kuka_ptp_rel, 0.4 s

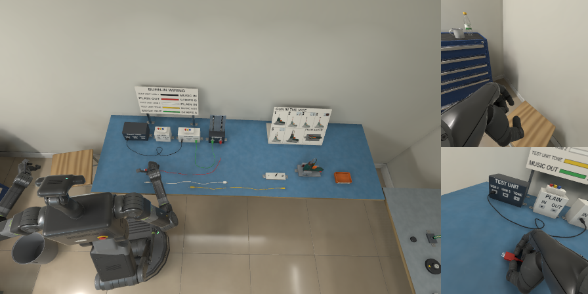R joints -9 24 -5 111 26 -55 32, 398 -226 0, 8 39 -92, 98 -20 0, 4, tips 18 33 106, 18 59 108, 7 44 67, -10 41 60, -21 40 54. L joints -7 65 -3 118 19 -62 116, 460 439 170, 58 -27 -77, -42 -91 0, 13, tips 17 -27 107, 17 -67 108, 7 -44 74, -10 -40 66, -22 -39 59. Torso joints 368. Base. Camera -416 -516 1710, 47 -13 -87, -17 -98 5

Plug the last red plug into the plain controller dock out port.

R: PTP_REL {A1 1.23, A2 -6.24, A3 4.02, A4 4.79, A5 -11.72, A6 -8.35, A7 10.56}
R: GRIP(0.3)
R: SET_thumb({thumb_x -0.1, thumb_y -3.7, thumb_z 1.1})
R: SET_index({index_x 0.0, index_y 3.0, index_z 1.2})
R: SET_middle({middle_x 0.0, middle_y 1.1, middle_z -2.6})
R: SET_ring({ring_x 0.1, ring_y 1.2, ring_z -2.3})
R: SET_little({little_x -0.4, little_y 0.8, little_z -1.8})
L: PTP_REL {A1 0.09, A2 -0.03, A3 -0.08, A4 -0.01, A5 -0.02, A6 -0.04, A7 -0.02}
L: GRIP(13.7)
